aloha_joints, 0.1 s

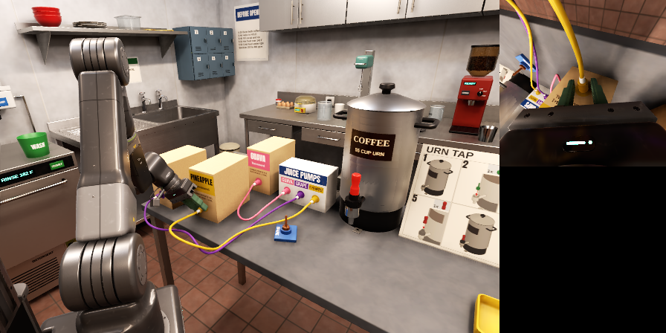R joints -83 44 108 -59 47 89, 285 407 894, 62 -10 -78, -52 70 -50, 30. Torso joints 461. Camera 182 -461 1396, 29 88 -38, 94 -33 -4
[-1.447, 0.769, 1.893, -1.032, 0.822, 1.546, 0.28, 0.461]

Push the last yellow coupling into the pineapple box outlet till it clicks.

[-1.459, 0.753, 1.896, -1.016, 0.830, 1.538, 0.49, 0.461]
